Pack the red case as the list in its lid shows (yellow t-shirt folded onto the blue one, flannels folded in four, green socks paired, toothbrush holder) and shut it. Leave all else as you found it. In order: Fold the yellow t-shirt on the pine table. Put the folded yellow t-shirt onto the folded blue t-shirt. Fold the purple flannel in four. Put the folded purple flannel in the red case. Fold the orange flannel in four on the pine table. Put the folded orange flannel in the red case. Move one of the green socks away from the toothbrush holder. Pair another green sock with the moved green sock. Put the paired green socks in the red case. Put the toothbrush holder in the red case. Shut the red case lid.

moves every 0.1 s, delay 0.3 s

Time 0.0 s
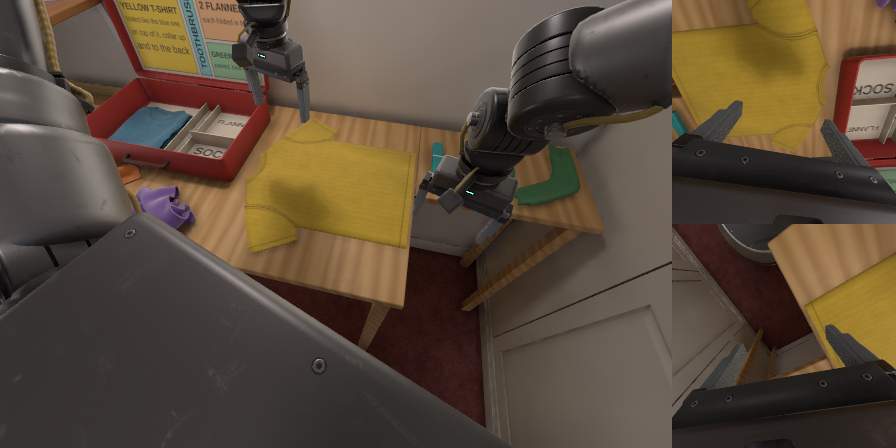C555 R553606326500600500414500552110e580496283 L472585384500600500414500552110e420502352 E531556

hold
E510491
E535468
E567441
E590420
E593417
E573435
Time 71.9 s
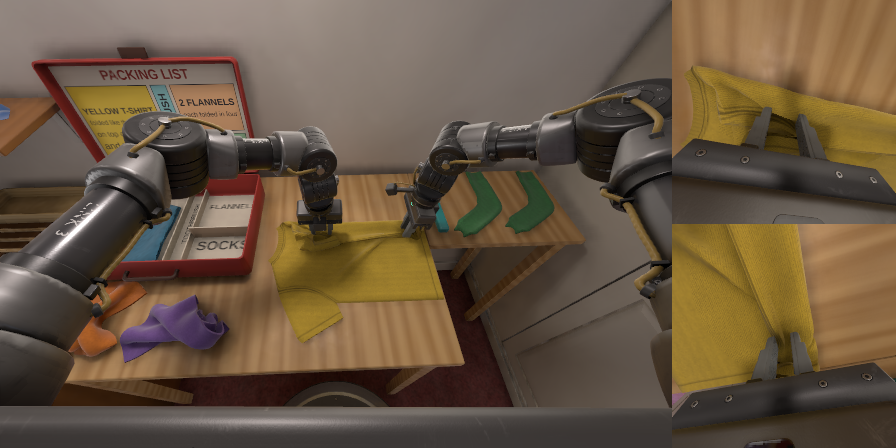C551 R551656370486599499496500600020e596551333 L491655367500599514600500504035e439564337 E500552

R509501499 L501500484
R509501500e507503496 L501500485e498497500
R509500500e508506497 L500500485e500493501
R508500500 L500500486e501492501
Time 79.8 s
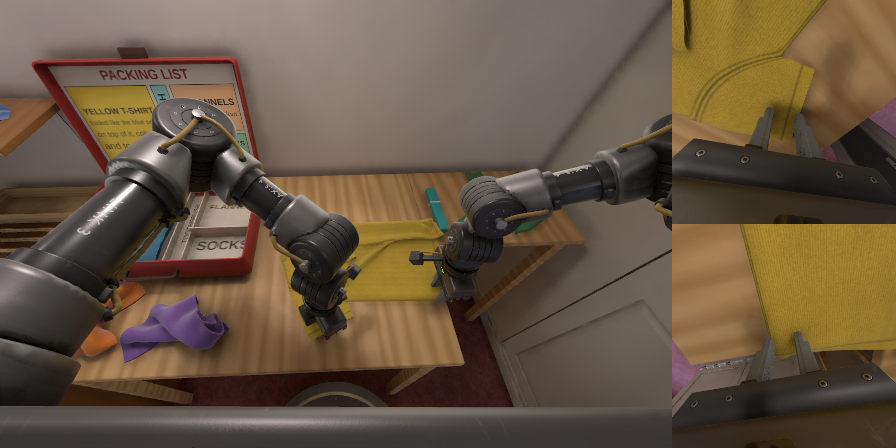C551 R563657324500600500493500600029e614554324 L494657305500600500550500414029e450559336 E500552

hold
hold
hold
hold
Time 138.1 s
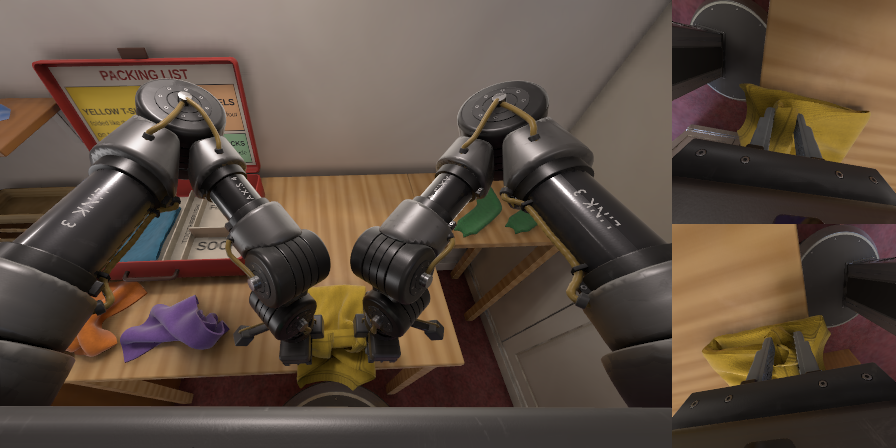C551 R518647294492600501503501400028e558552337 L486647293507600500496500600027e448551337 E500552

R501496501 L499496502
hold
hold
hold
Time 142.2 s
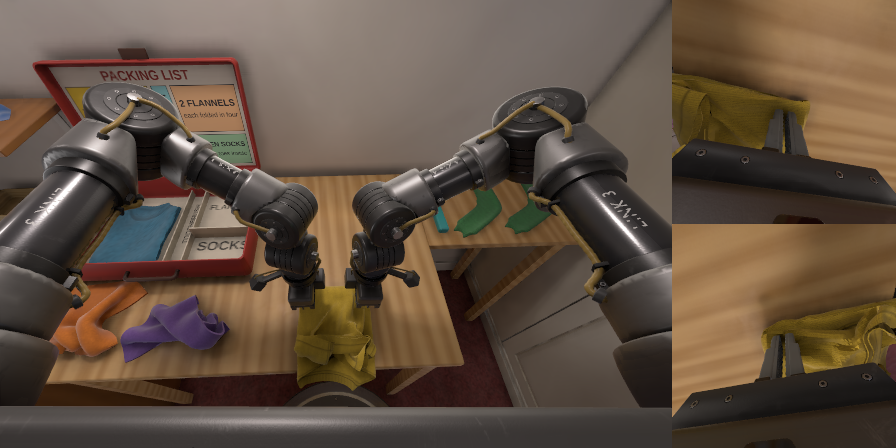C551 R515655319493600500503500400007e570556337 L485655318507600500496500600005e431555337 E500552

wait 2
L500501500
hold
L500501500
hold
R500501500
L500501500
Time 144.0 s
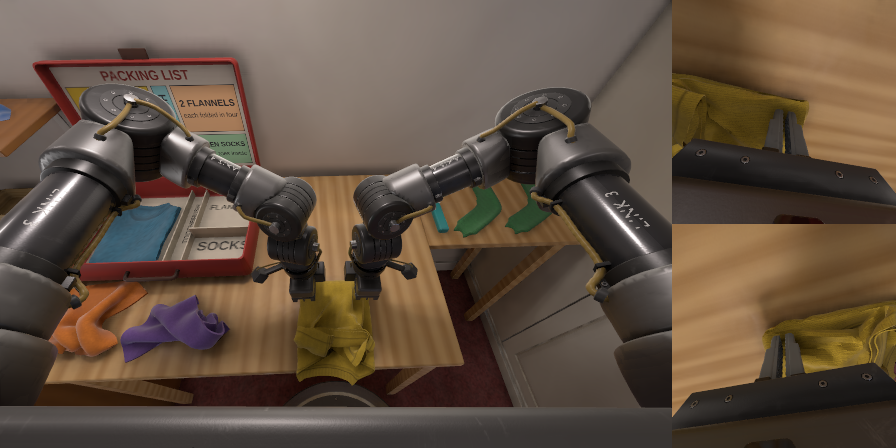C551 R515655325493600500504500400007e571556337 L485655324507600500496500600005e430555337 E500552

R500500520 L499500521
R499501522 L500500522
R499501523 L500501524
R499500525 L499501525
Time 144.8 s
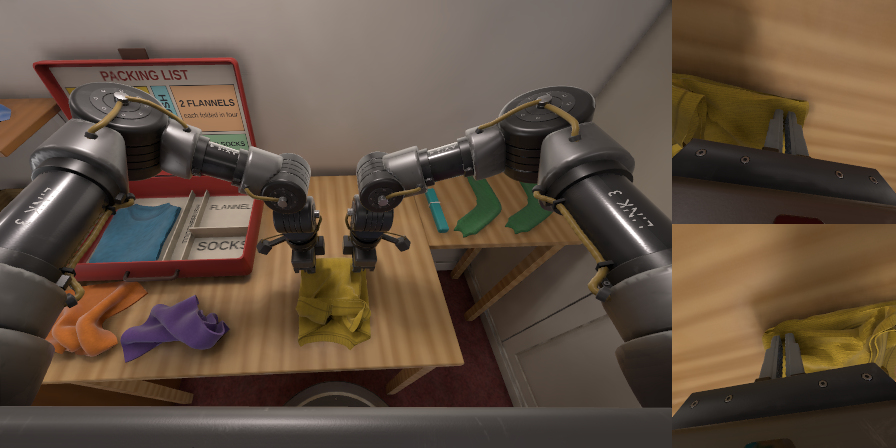C551 R514655343493600500504500400007e572555337 L485656342507600500496500600005e428554337 E500552

R499500530 L499501529
R499500524 L499501524
R499501512 L499501512
L500501503
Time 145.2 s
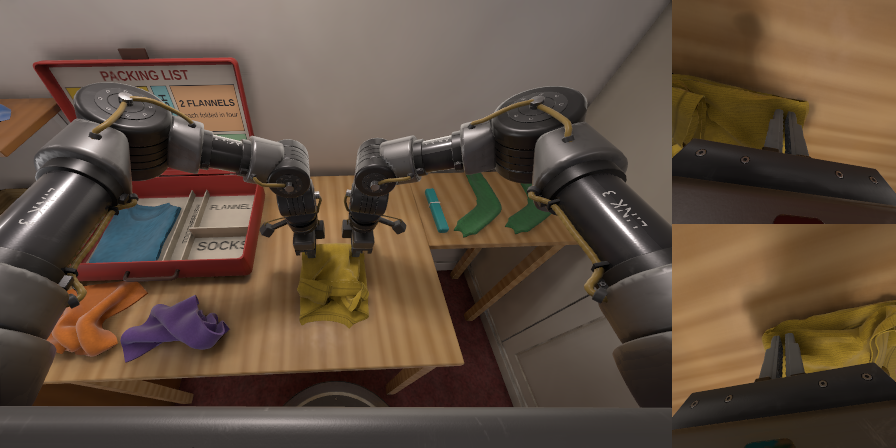C551 R513655355493600500504500400007e569556338 L484656354507600500497500600005e430555337 E500552

hold
R500500500
hold
hold
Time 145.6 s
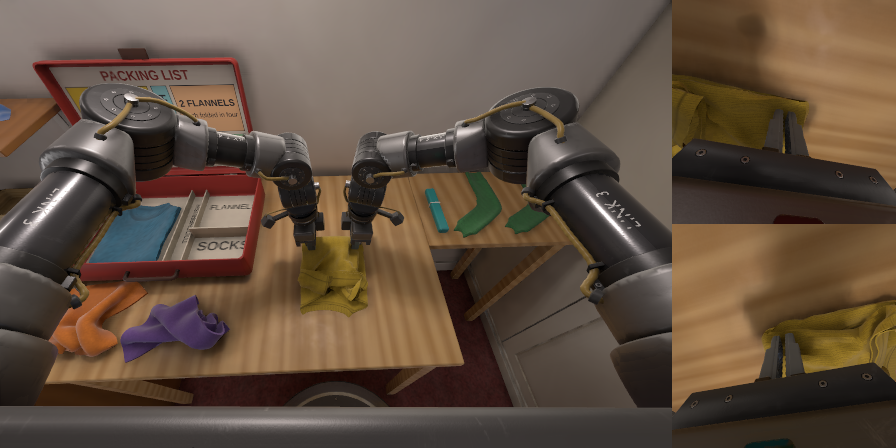C551 R513656358493600500504500400007e567556338 L484656357507600500497500600005e431555337 E500552

hold
hold
R500495498500500502500
R500490497500500504500
R499488496500500506500
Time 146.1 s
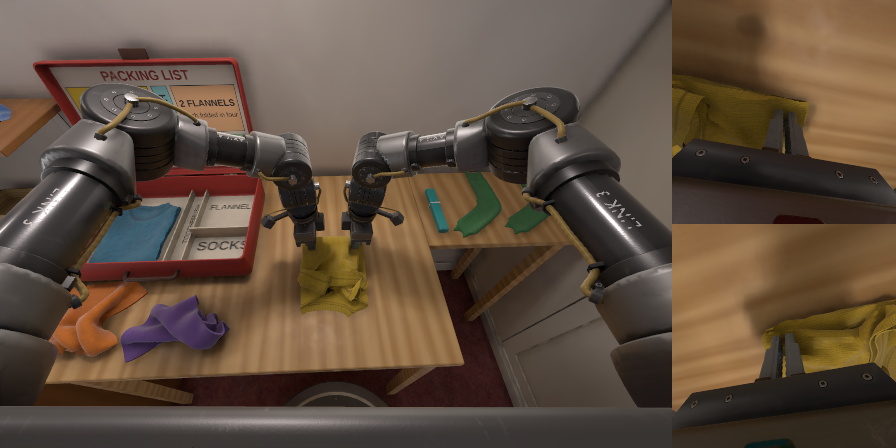C551 R513655358493600500503500400007e568556338 L484656357507600500496500600005e431555337 E500552

R499489494500500506500
R499491493500500506500
R498494493499500505500
R496498492499500506500
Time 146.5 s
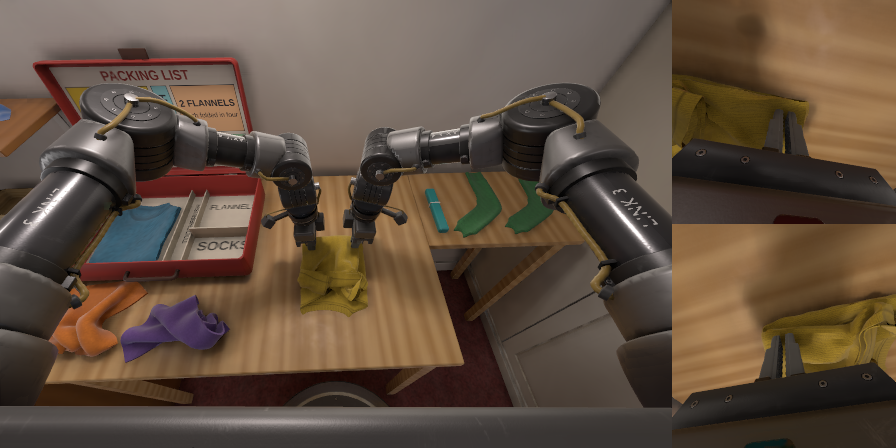C551 R513651356486599500503501400007e574554337 L484656357507600500496500600005e430555337 E500552

R493500489500499506500
R491500487500500507500
R488500485499500507500
R488500485499500507500e507506499
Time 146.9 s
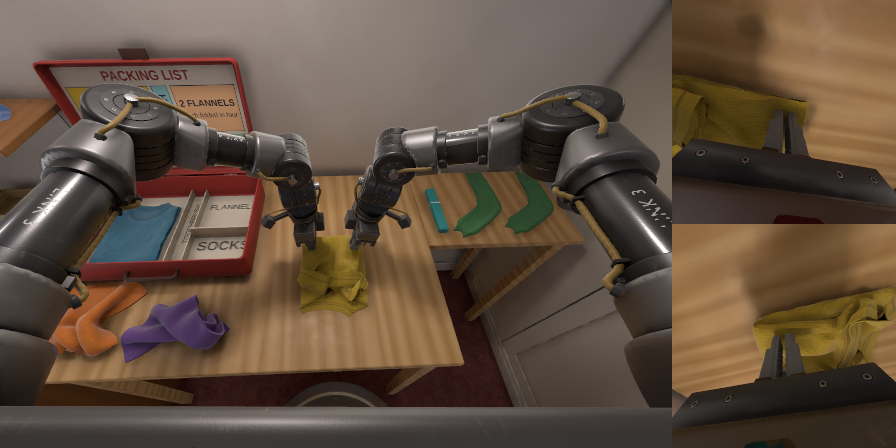C551 R511650353478597500504501400007e580555336 L484656357507600500496500600005e431555337 E500552

R488500485500500507500
R491500486500500507500
R493501486500500506500 L500500500
R497502488500500504500
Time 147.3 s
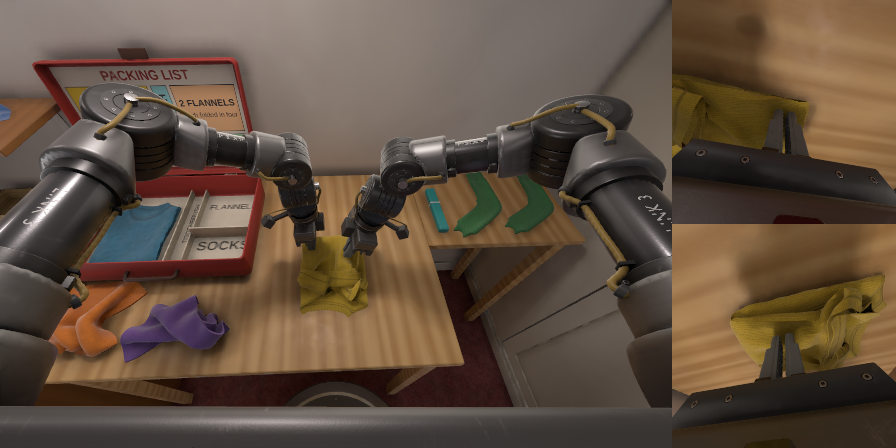C551 R507649346468595499504501400007e584557336 L484655357507600500496500600005e430555337 E500552

R499503490
R500505491
R500506491
R501504490
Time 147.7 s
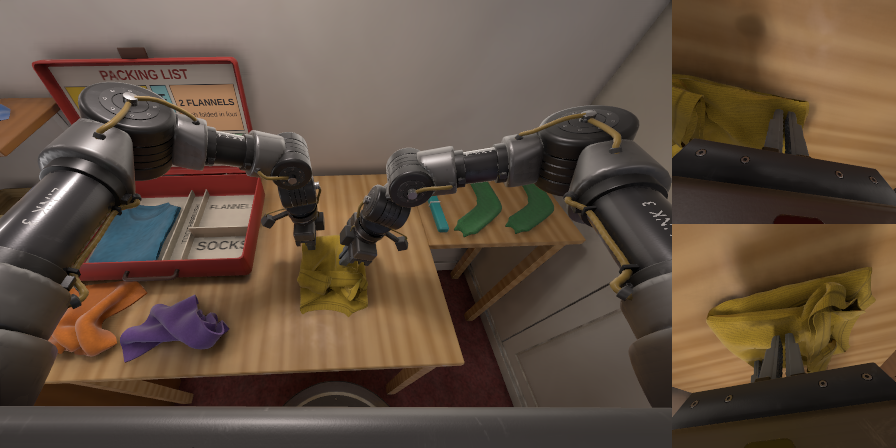C551 R505650341462593500503501400007e587561335 L484655357507600500496500600005e430555337 E500552

R501502490
R501501488
R500501487
R500501486
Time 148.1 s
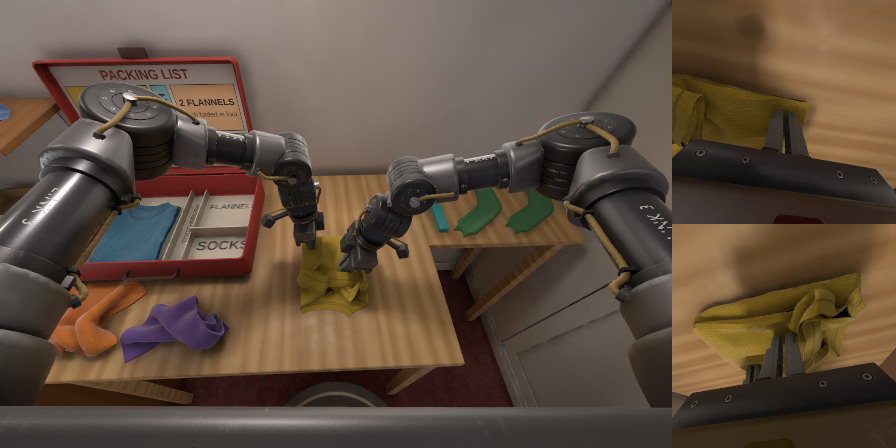C551 R505652337462593499503501400007e588562335 L484655357507600500496500600005e430554337 E500552

R500501486
R501502485e499500500
R501502485
R500501485
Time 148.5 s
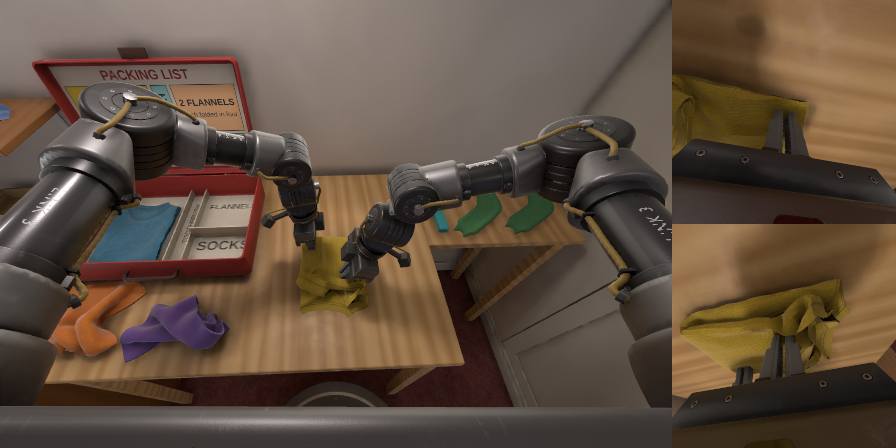C551 R505652332462593500503501400007e588564334 L484655357507600500496500600005e430555337 E500552

R501501485
R501501485
R501501486
R500500487
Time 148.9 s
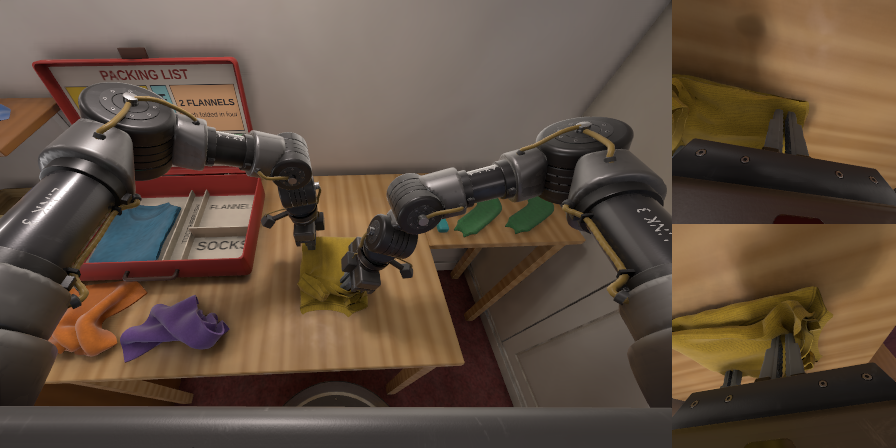C551 R506653325462593500503501400007e588564334 L484655357507600500496500600005e430555337 E500552

R501500487
R501501488
R501501489
R501500490
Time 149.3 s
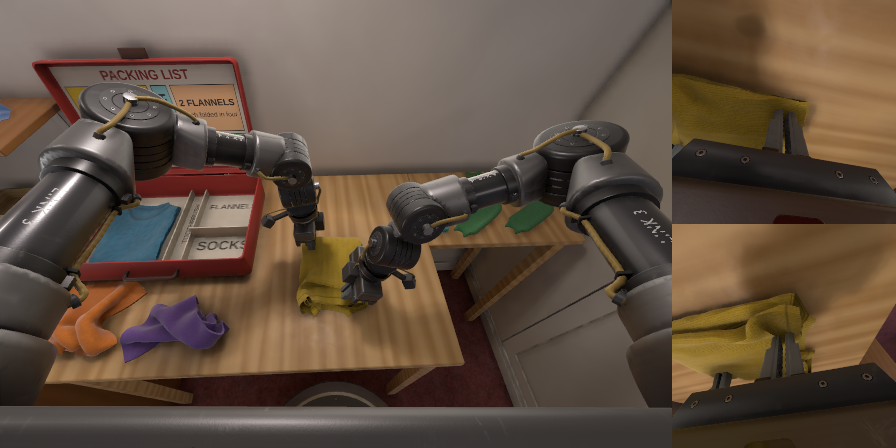C551 R506653320462593500503501400007e588565334 L484655357507600500496500600005e430555337 E500552

R501500491
R501500493
R501500494
R502497496499500498500
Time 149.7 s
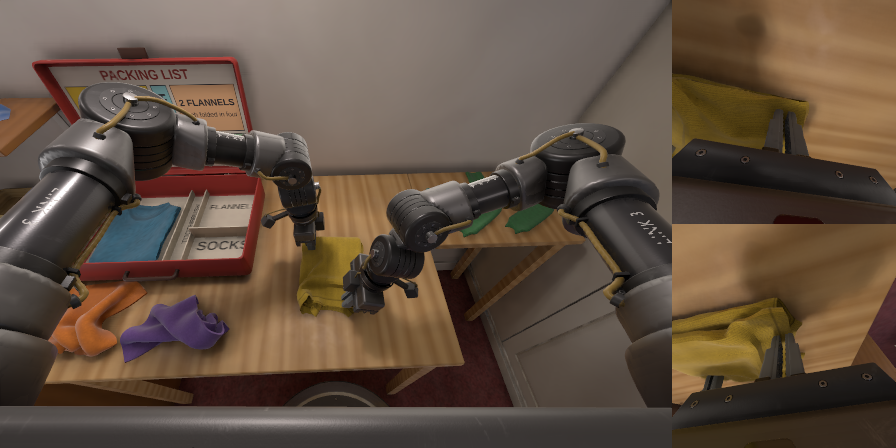C551 R506653316462593500503501400007e588566334 L484655357507600500496500600005e430555337 E500552

R504494497500500495500
R506488498500500494500
R508484498500500494500
R510481499500500494500e492473504
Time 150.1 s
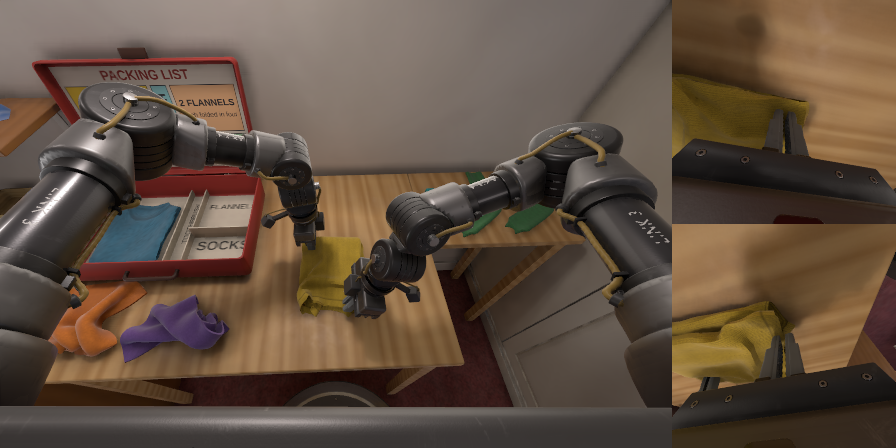C551 R507652314465594499503500400007e585564335 L484655357507600500496500600005e430555337 E500552

R510482499500500495500e492472502
R506488500500500497500e495481502
Re498493501
hold
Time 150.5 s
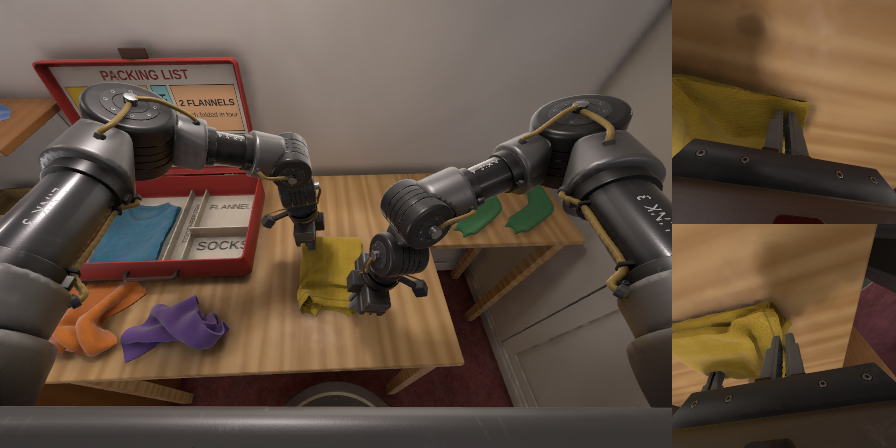C551 R511644313473596500503501400007e582554336 L484655357507600500496500600005e430555337 E500552

R500500500
R500500501500500499505 L500500500500500500503
R501498510 L500496500
R502496519499499498511 L499492501500500500504
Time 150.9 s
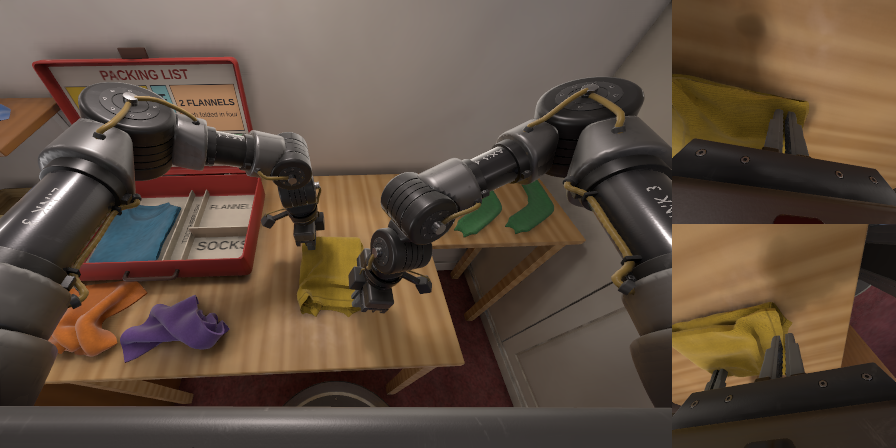C551 R512643313474597499503500400007e581552336 L484655357507600500496500600005e430555337 E500552

R503496524498499498500 L500489501
R503496524498500497505 L500489501
R503497522498500497500 L500491500
R502497522498500498505 L499493500500500500508
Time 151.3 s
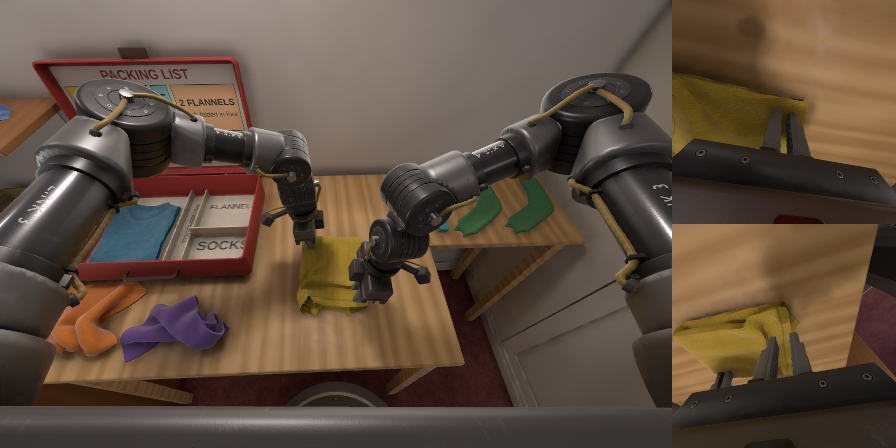C551 R512642319476597498504499400018e583550336 L484653357507600500496500600009e430553337 E500552

R501498521499500498500 L499495501499500499500
R502498521499500498506 L500496502497500499507
R501499520499499497500 L500496502496500500500
R501499520498499497505 L500496502496500500507
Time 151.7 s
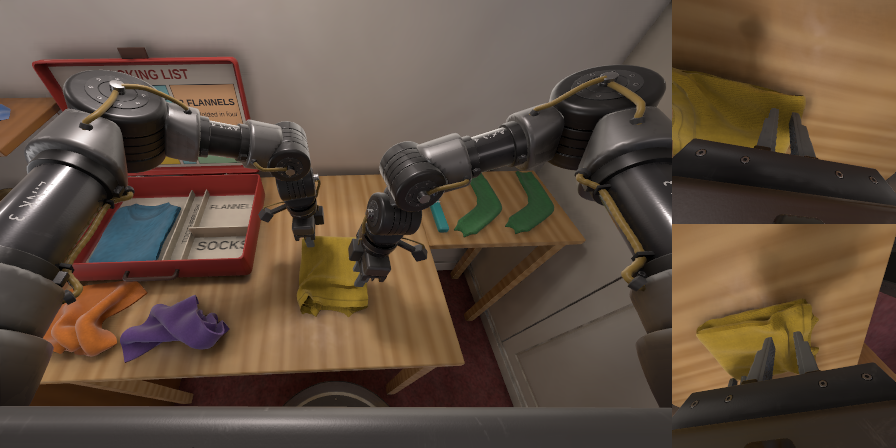C551 R513641329480598495504496400028e583548336 L484649357507600500497500600017e429551337 E500552

R501499519498500497500 L500496502496500500500
R501499518499500498506 L500497502496500500506
R500500517499500498500 L500498502496500500500
R500500516499500497500 L500499502496500500507
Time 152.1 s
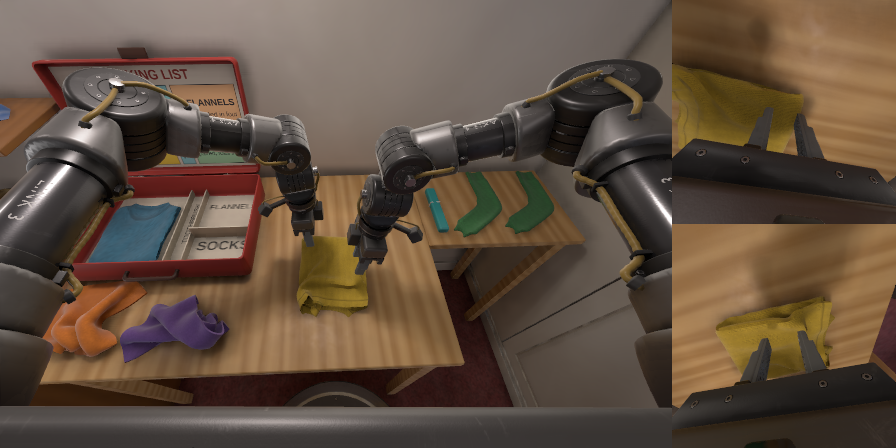C551 R514641337484598492505493400039e581547336 L484648358508600494497506600031e430550337 E500552

R500501515498500498500 L500499502496500500500
R500501515498500498500 L500499501497500500500
R500502515498500499500 L500500501497500500500
R499502514498499499500e489498501
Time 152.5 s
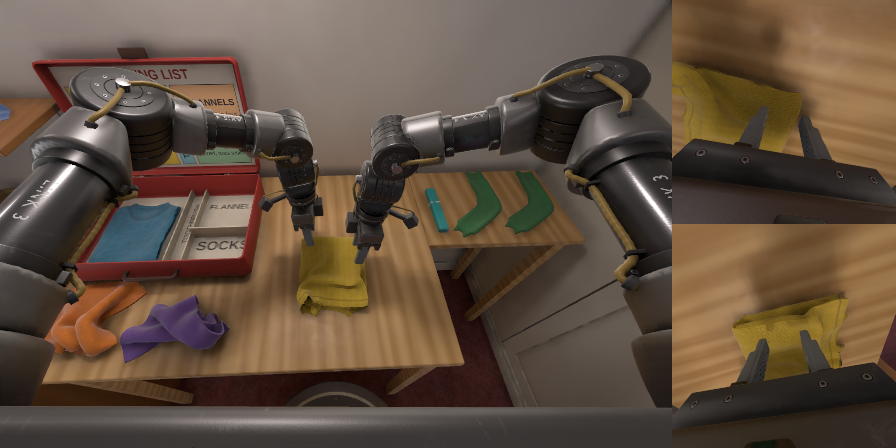C551 R514641344487599490505491401045e577546337 L484647359508599488497512599044e432550337 E500552

R499503513498499499500e489499501 L500500500499500500500
R498503514498500499500e488501501 L500500500499500500500
R498504513498500499500e488503501 L500501501498500500500
R499504513498500499500 L500502501
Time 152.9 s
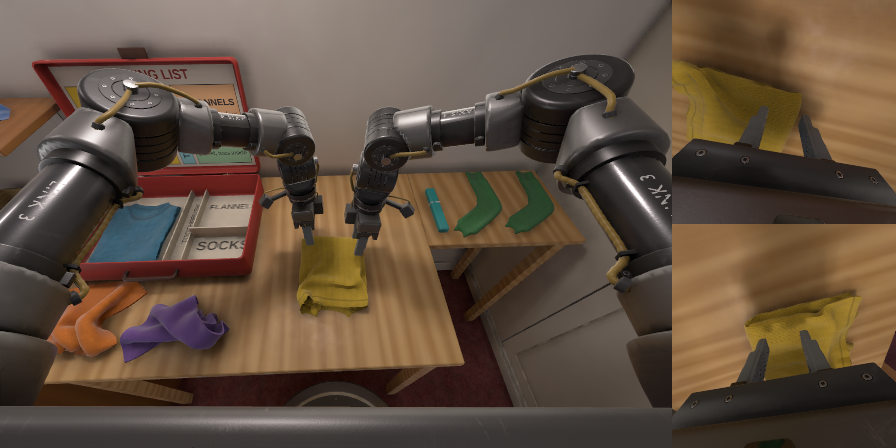C551 R514642350489598487505487401045e572546337 L484647360508599485497515599044e433551337 E500552

R499506512498500499500 L500502500498500500500
R499507511498500499500 L500502500
R498507510498500498500 L500502500499500500500
R498506510498500498500 L500503500498500500500
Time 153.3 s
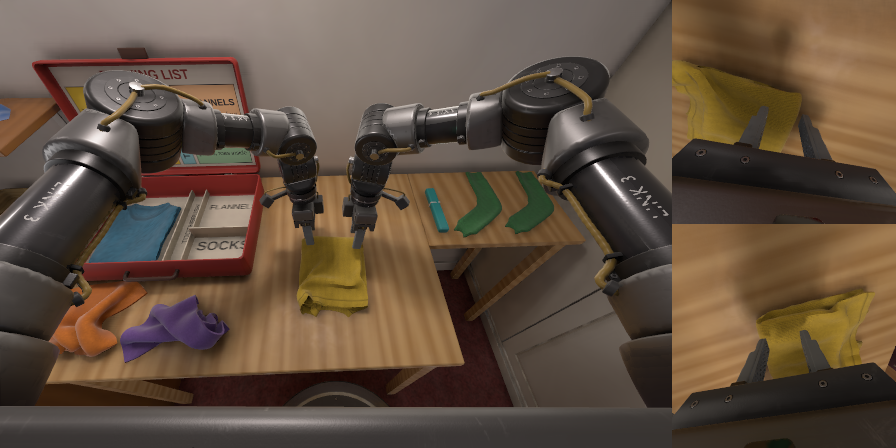C551 R513644355490598484505484401045e567548337 L484648360508598483497518598044e435551337 E500552

R497507510498500499500 L500503500
R497507509498500499500 L500503500499500500500
L500502500499500500500
R499501501
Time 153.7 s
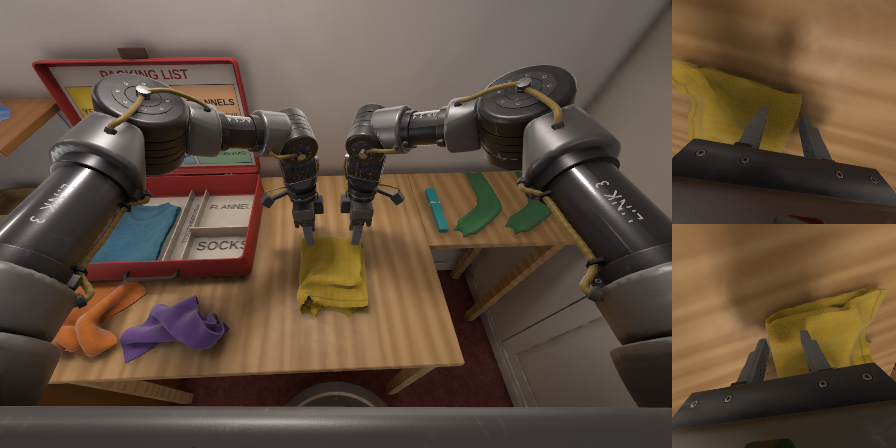C551 R512647360492598480505480402045e561550337 L484649360508598480497520598044e436553337 E500552

hold
hold
R500503499 L500502501
R500507498 L500504502
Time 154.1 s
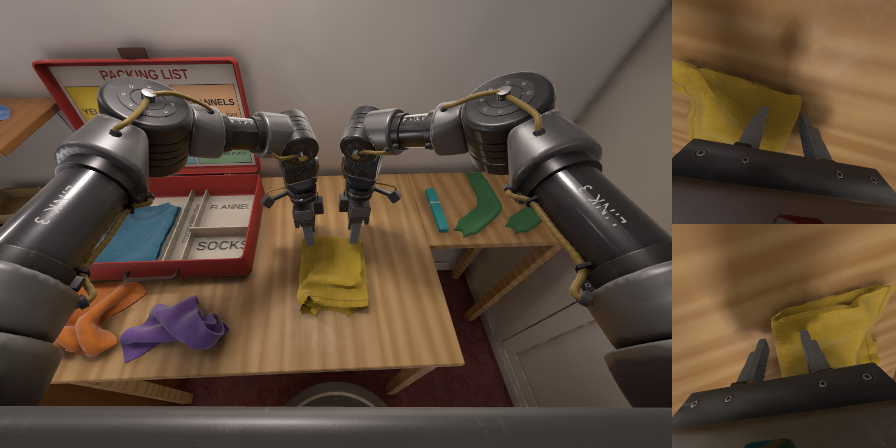C551 R512648361493598479505479402045e558551337 L484650360508598480497521598044e437553337 E500552

R501508497 L500506502
R501508498 L500505501
R500508499 L500505500
R500507499 L500505500
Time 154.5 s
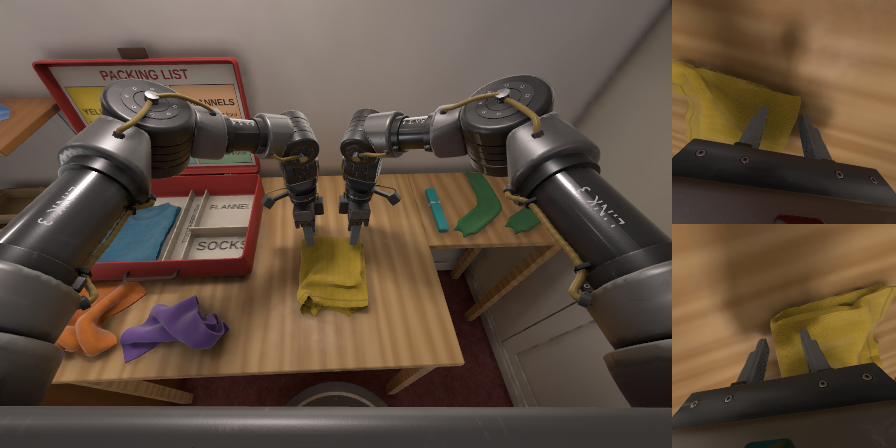C551 R512650360493598479505480402045e558553337 L484651361508598479497521598044e438554337 E500552

R500506500 L500505500
R500506500 L500505500
R500507500 L500505500
R500506500 L500505500
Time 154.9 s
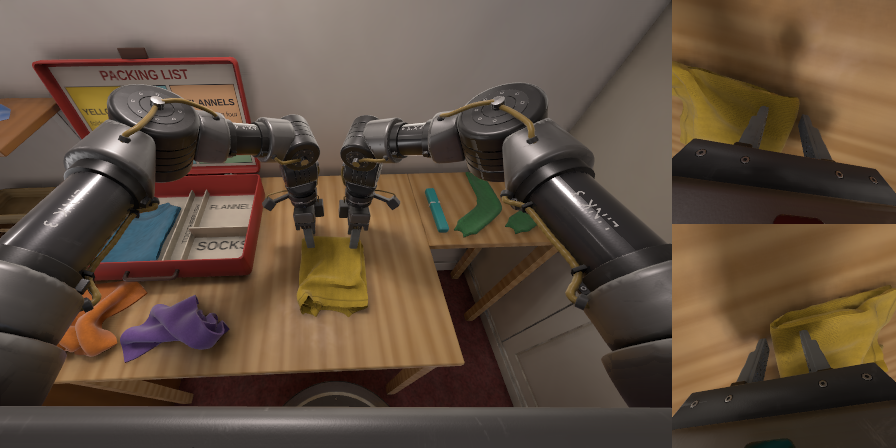C551 R512653360493598479505479402045e558555337 L484653361508598480497521598044e438556337 E500552

R500506500 L500505500
R500505500 L500505500
hold
R500501500 L500501500
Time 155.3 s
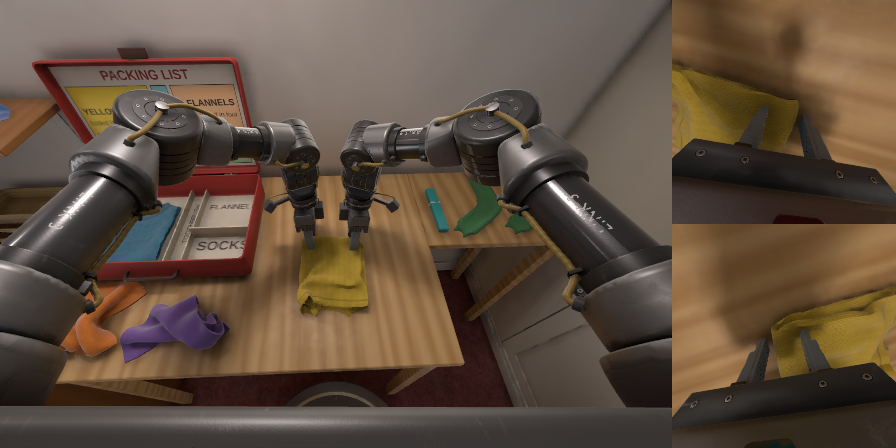C551 R512656360493598479505479402045e557557337 L484656361508598480497521598044e439557337 E500552

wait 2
R500500499500500500496 L500500499500500500497
R500500498500500500493 L500500498500500500493
R500500497 L500500498
R500500498500500500496 L500500498500500500496
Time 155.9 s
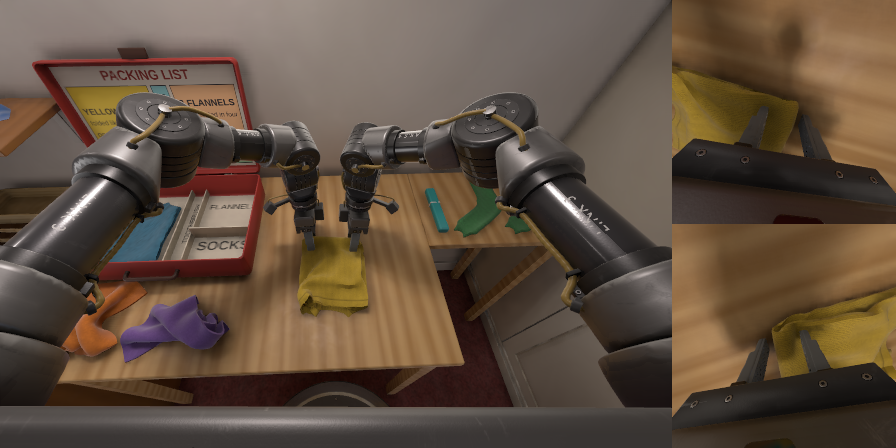C551 R512656360493598479505479402045e557558337 L484656361508598480497521598044e439558337 E500552

R500500498 L501500498
R500500498500500500496 L500500498500500500497
R500500498 L500500498
R500500498500500500496 L500500498500500500496
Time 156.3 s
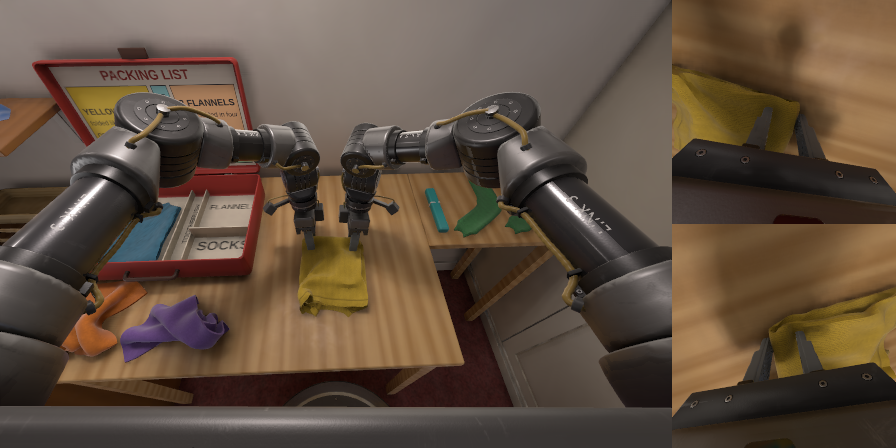C551 R512656359493597479505479402034e558558337 L484656360508598479497521598033e438558337 E500552

R500500498501500500500 L500500498501500500500e498496500
R500500498502500500497 L500500498502500500496
R500500497502500501500 L500500497503500500500
R500500497502500501496 L500500497503500500496
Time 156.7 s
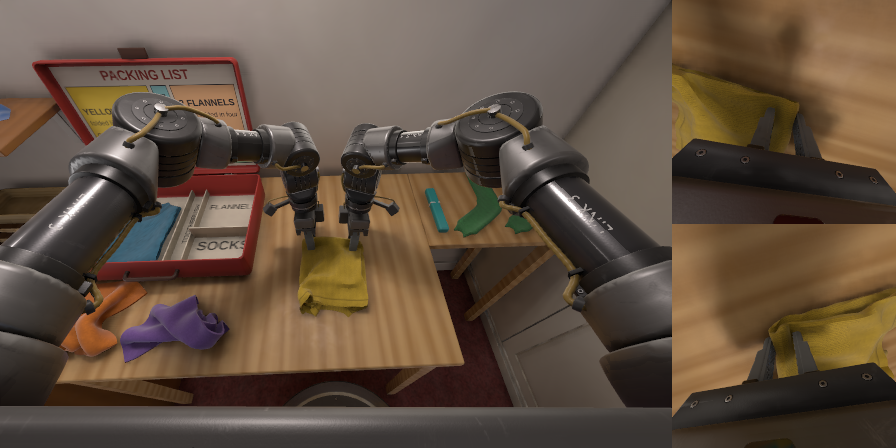C551 R512656358493597479505479402026e558557337 L484656359508598480497521598027e438557337 E500552

R500500497503500500500 L500500498
R500500498503500500496 L500500498502500500496
R500500498502500500500 L500500498502500500500
R500500498502500500494 L500500497502500500493
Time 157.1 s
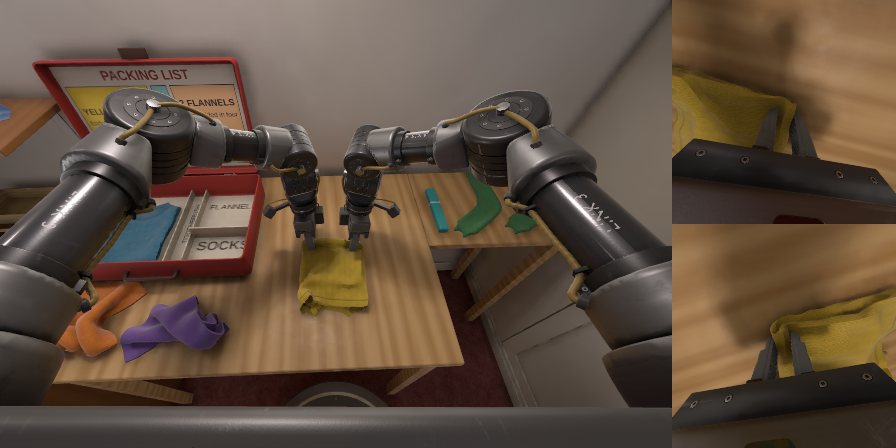C551 R512656357492598482505482402020e561557337 L484656358508598483497517599020e435556337 E500552

R500500498502500500500 L500500498503500500500
R500500498503500500495 L500500498503500500496
R500499499503501500500 L500500499503500500500
R500500499503501500500 L500500499503500500500
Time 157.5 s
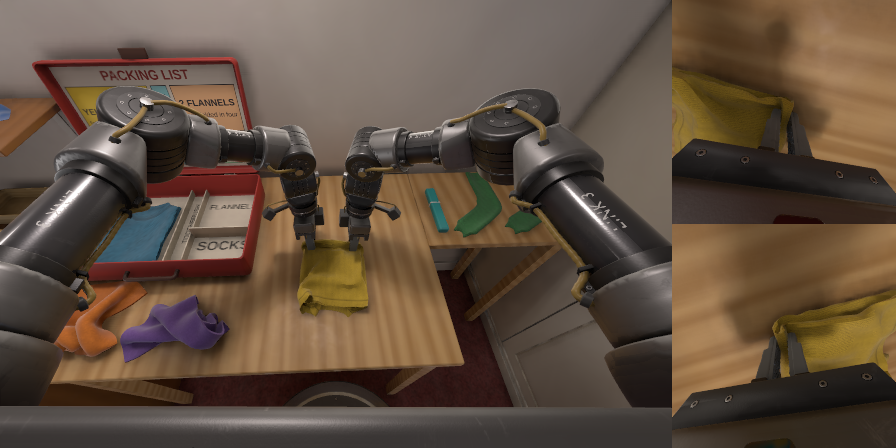C551 R512656357492599486505486401012e563556337 L484656357508599486497514599011e433556337 E500552

R500501499503500500500 L500500499503500500500
R500501499503500500500 L500501500503500500500
hold
hold
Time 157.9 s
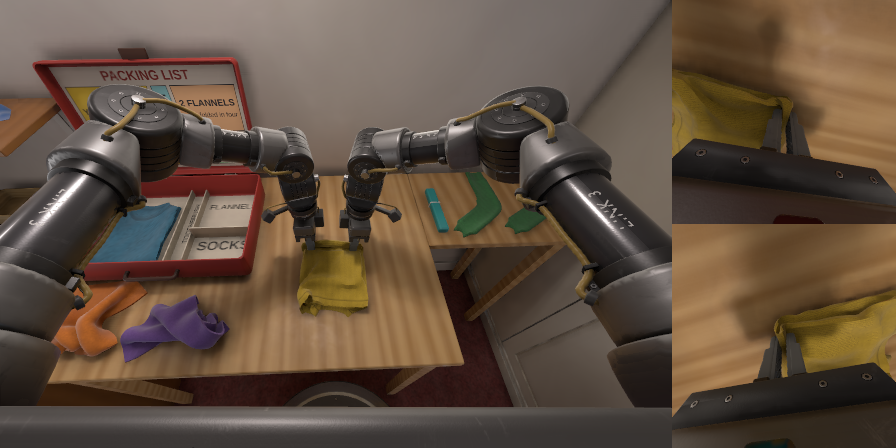C551 R512655356492599490504491401009e565556338 L484655357508599491497509600008e432555337 E500552

hold
L499501500
hold
hold
hold
